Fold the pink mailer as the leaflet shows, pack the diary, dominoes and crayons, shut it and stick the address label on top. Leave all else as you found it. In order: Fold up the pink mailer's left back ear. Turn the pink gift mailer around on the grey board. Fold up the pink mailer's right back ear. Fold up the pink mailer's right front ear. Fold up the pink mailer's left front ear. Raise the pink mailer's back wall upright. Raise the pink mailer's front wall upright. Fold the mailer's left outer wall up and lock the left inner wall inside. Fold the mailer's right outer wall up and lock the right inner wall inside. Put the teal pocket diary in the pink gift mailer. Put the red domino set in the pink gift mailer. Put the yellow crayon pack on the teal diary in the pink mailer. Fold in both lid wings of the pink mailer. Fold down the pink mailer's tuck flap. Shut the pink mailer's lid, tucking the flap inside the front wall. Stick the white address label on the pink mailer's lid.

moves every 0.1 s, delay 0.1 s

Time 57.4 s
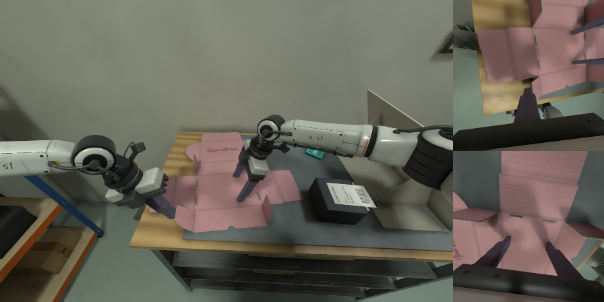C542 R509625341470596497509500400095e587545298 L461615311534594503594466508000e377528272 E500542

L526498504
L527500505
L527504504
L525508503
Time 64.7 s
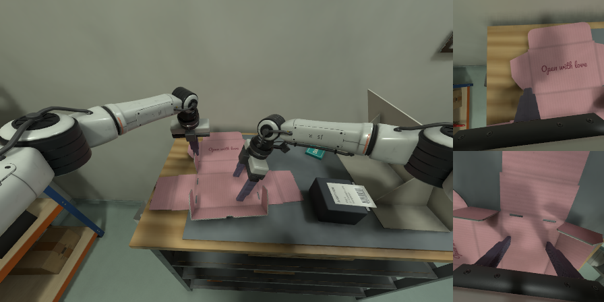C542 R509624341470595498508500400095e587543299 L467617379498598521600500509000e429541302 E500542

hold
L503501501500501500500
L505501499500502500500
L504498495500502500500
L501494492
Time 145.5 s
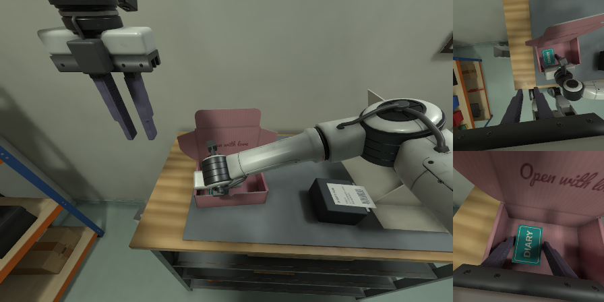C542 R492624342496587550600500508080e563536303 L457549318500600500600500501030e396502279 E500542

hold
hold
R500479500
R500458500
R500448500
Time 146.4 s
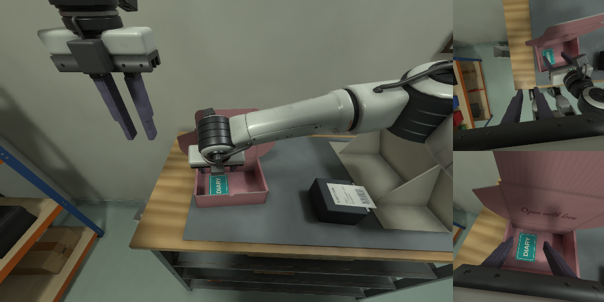C542 R492598342496587548600500508080e567521301 L457549318500600500600500501030e396502279 E500542

R501449498494501499500
R504451498494501500500
R510455497494501500500
R520463496494501500500
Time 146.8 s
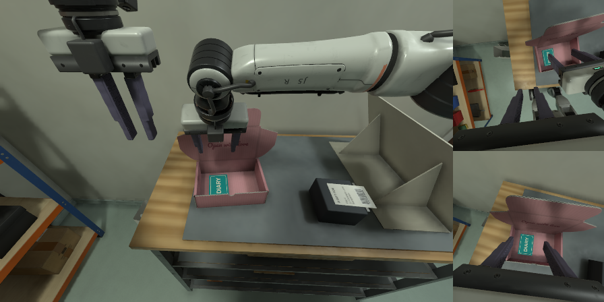C542 R493575341497591541600500506080e568511298 L457549318500600500600500501030e396502279 E500542

R530470494495501500500e523486490
R540476493495501499500e532489488
R547480492494501499500e536494487
R549483491494501500500
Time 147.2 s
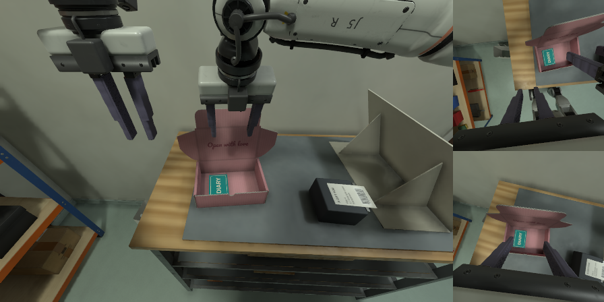C542 R505561338498594533600500505080e578505294 L457549318500600500600500501030e396502279 E500542

R549483491494501500500
R550483491494501499500
R550483491494501499500
R550483491494501499500
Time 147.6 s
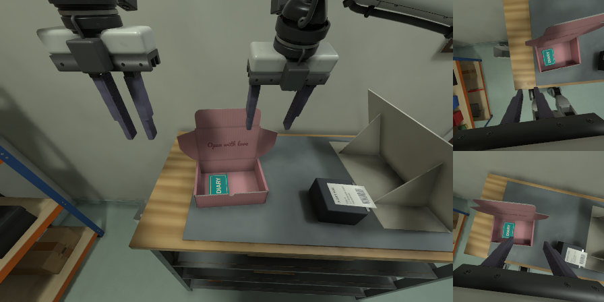C542 R526553335498597525600501504080e594505288 L457549318500600500600500501030e396502279 E500542

R549483491494501499500
R549483491494501499500e523499481
R549483491494501499500e521494478
R550483490494501499500e519488474
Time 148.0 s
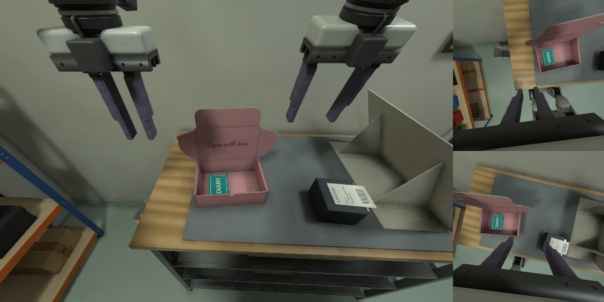C542 R548546331499599517600501503080e607506279 L457549318500600500600500501030e396502279 E500542

R550482490494501499500e516487474
R549482491494501499500e512487476
R548483492494501499500e509487478
R544484492495501499500e506490482
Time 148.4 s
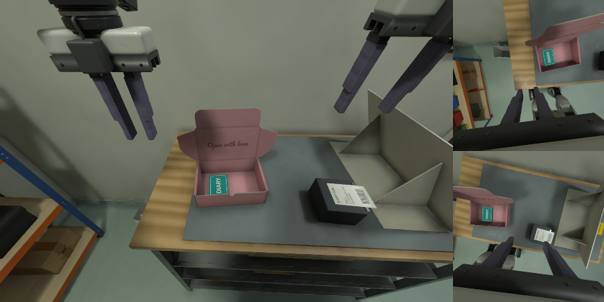C542 R570538327499600508600501502080e614501268 L457549318500600500600500501030e396502279 E500542

R538486493496500499500e503491486
R529490495497500499500e502494491
R520493496498501499500e500494494
R510497498
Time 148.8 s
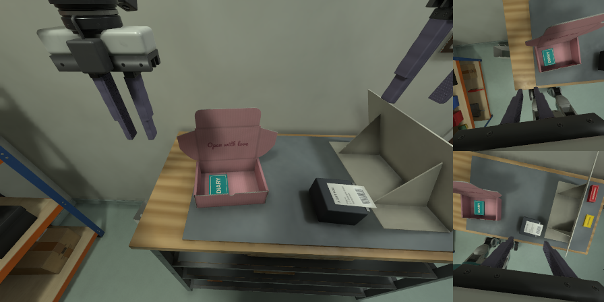C542 R586532324499600501600501501080e616497262 L457549318500600500600500501030e396502279 E500542

hold
R500500500
R500500500499500500500
hold
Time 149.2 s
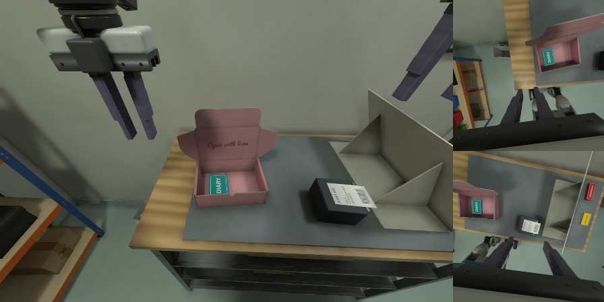C542 R589531323500600501600500500080e616496261 L457549318500600500600500501030e396502279 E500542

hold
hold
B500500502
B499500507
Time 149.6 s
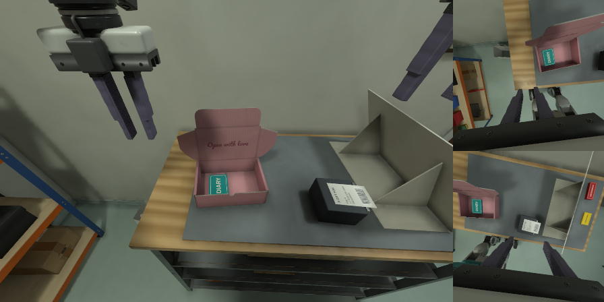C542 R589531323500600500600500500080e616496261 L457549318500600500600500501030e396502279 E500542

B498500515
B497500523
R499500500 L499500499 B496500530
R499500501 B495500537
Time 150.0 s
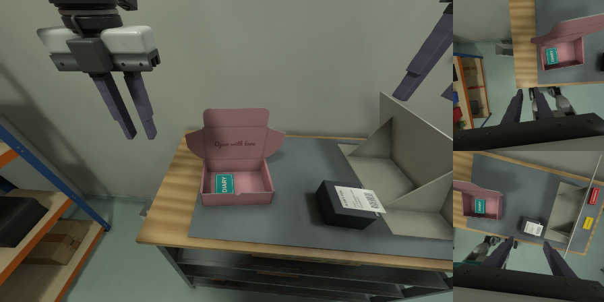C542 R589531323500600500600500500080e616496260 L457549318500600500600500501030e397502280 E500542

L499500500 B494500545
B493500551
R499500500 B493499557
B492499563
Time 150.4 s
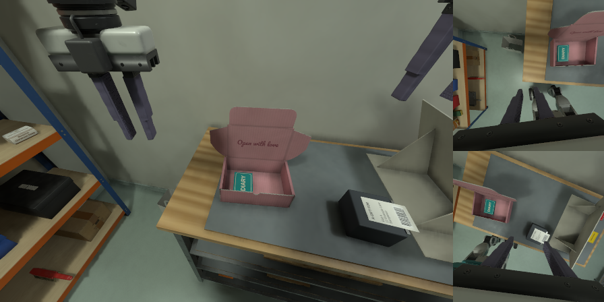C542 R589531323500600500600500500080e617496259 L456549318500600500600500501030e397502281 E500542

B491499568
R499500500501499500500 L499500499 B490500572
B490500575
B490499578
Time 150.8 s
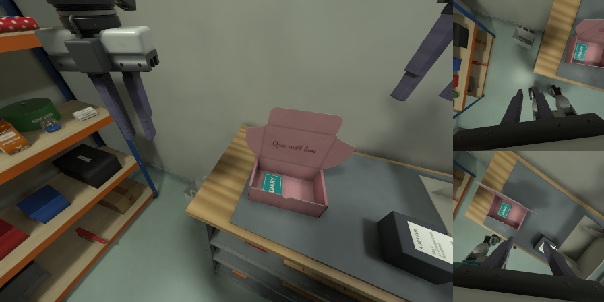C542 R589531323500600500600500501080e617496259 L456549318500600500600500501030e397502282 E500542

B490499581
B489499582
B489499583
B489499583
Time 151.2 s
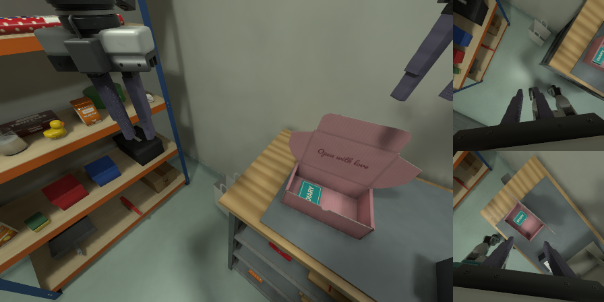C542 R589531323500600500600500501080e617496258 L456549317500600500600500501030e397502282 E500542

R500500500500500500500 B489499582
B490499581
B490499579
R501500500 B490500575
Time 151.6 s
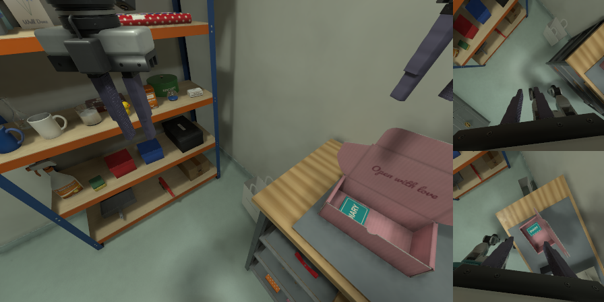C542 R588531323500600500600500501080e617496259 L456549318500600500600500501030e397502282 E500542

B491500571
B491499567
B492499563
L501500500 B493500557
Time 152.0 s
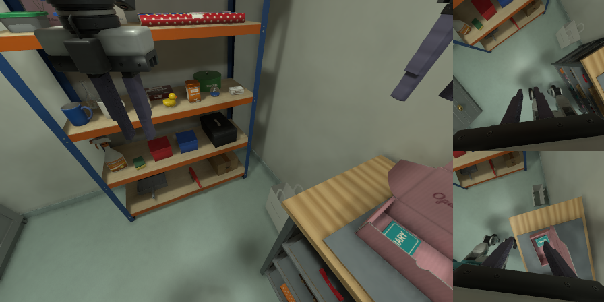C542 R589531323500600500600500501080e617496259 L456549317500600500600500501030e397502282 E500542

B493500551
R500500500 B494500544
B495500538
B496500530
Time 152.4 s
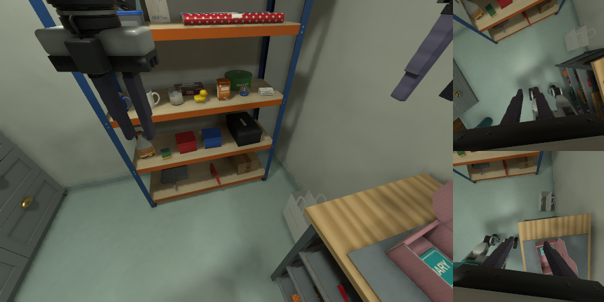C542 R589531323500600500600500501080e617496260 L456549318500600500600500501030e396502281 E500542

R501500500 L501500501 B497500523
B498500515
R501500499500501500500 B499500507
L501500500 B499500502
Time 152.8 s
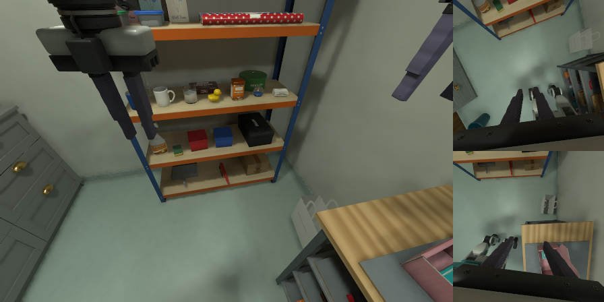C542 R589531323500600500600500501080e616496261 L456549318500600500600500501030e396502279 E500542

B495500501
B490500503
B486500506
B481500507
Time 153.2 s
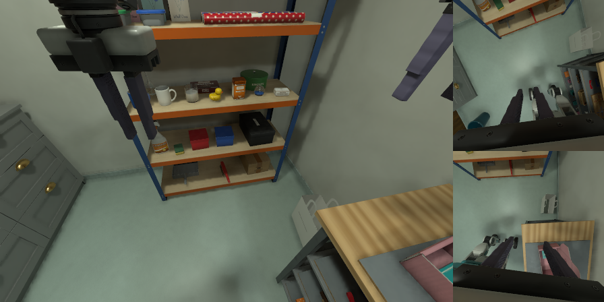C542 R589531323500600500600500500080e616496262 L457549318500600500600500501030e396502280 E500542

B477499509
B472499510
B468500512
B464500513
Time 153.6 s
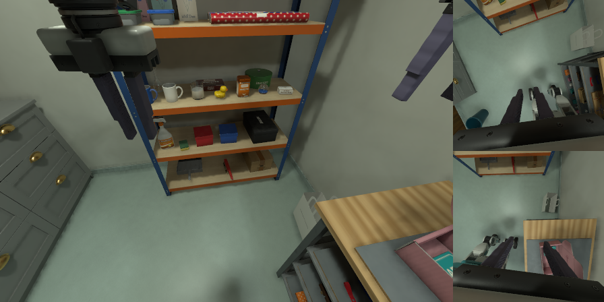C542 R589531323500600500600500500080e616496262 L457549318500600500600500501030e396502281 E500542

B460499515
B456499516
B453499517
B450499519
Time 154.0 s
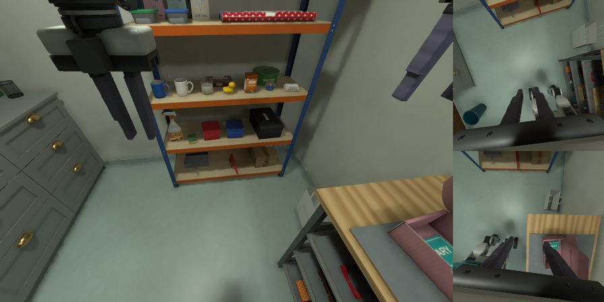C542 R589531323500600500600500500080e616496263 L457549318500600500600500501030e396502282 E500542

R500500500 B446499520
R500500500 B443499521
B440499522
B437499524
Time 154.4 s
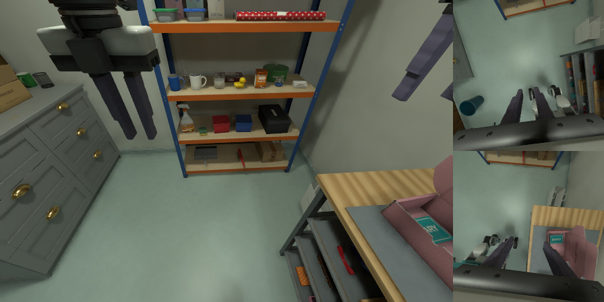C542 R589531323500600500600500500080e616496264 L457549318500600500600500501030e396502283 E500542

L499500500 B435499524
B433498525
B431498526
B429498526
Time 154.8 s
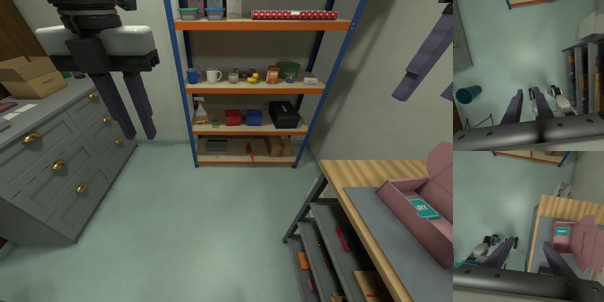C542 R589531323500600500600500500080e617496264 L456549318500600500600500501030e396502284 E500542

B428499526
B427498527
B426498528
B425498528
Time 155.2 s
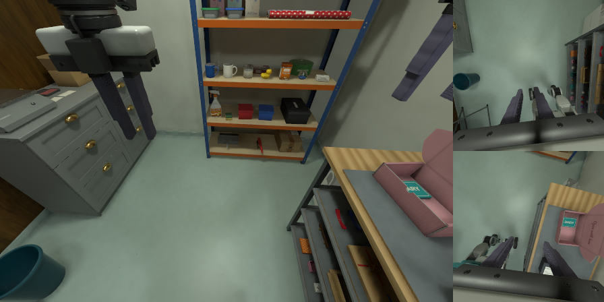C542 R589531323500600500600500500080e617496264 L456549318500600500600500501030e396502284 E500542

B425498528
B425498528
B425498528
B426498527
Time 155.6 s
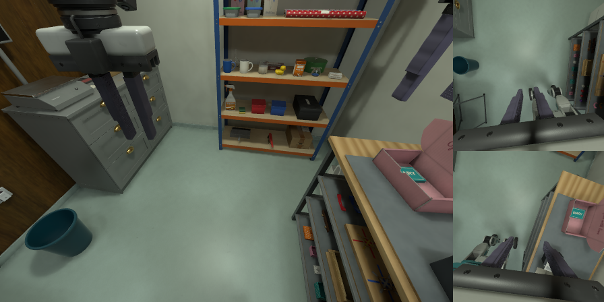C542 R589531323500600500600500500080e617496264 L456549318500600500600500501030e396502284 E500542

B427498527
B428499527
B429499526
B430498525
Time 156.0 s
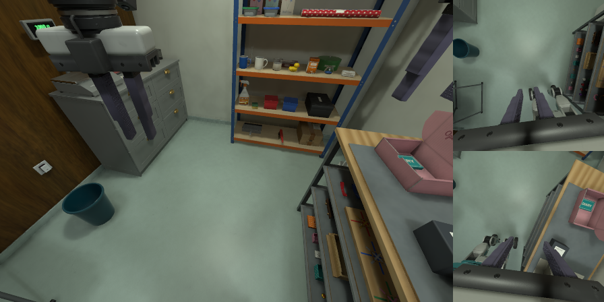C542 R589531323500600500600500500080e616496264 L456549318500600500600500501030e396502284 E500542

B432498525
B435499524
B438499523
B440499523
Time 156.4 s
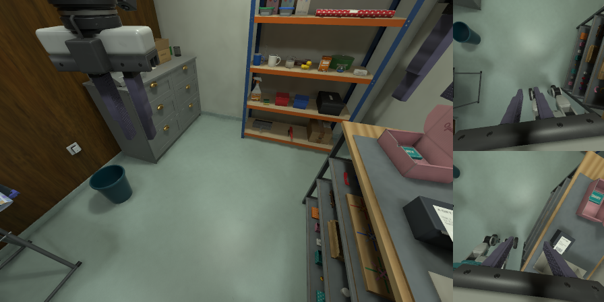C542 R589531323500600500600500500080e616496264 L456549318500600500600500501030e396502283 E500542

B442499522
B446499520
B449499518
R501501501 L501501501 B453499517
